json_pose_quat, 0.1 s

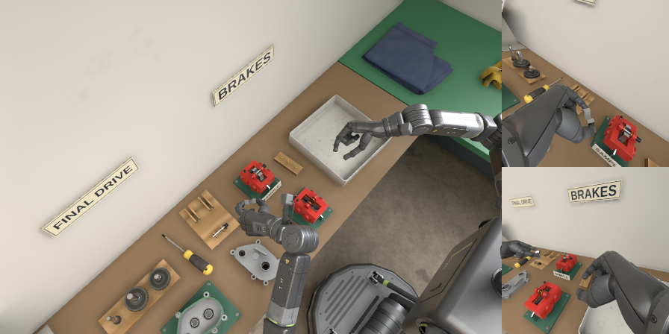R 475 -148 995, 6 70 -71, 98 9 18, 11, tips 15 28 124, 15 65 125, 6 44 75, -10 40 66, -22 39 60. L 574 150 957, 58 -49 -65, -62 -78 4, 21, tips 15 -22 124, 15 -72 125, 7 -44 65, -10 -42 58, -21 -40 53. Base. Camera 310 411 1904, 32 -33 -89, -73 -69 -1
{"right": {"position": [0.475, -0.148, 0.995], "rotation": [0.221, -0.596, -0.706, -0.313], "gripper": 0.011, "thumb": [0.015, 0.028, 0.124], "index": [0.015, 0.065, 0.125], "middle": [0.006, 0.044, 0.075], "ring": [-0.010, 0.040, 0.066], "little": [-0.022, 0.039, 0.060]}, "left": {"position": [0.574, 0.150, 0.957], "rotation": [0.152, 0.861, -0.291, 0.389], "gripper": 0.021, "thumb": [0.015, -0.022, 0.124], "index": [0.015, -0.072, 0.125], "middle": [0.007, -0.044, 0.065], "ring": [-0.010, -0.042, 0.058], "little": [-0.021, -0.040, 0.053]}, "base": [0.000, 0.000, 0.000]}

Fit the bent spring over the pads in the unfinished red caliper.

{"right": {"position": [0.474, -0.148, 0.995], "middle": [0.006, 0.043, 0.075], "ring": [-0.010, 0.040, 0.067], "little": [-0.021, 0.039, 0.059]}, "left": {"position": [0.554, 0.127, 0.958], "rotation": [0.190, 0.827, -0.362, 0.385], "gripper": 0.006, "thumb": [0.015, -0.028, 0.123], "index": [0.016, -0.065, 0.124]}}
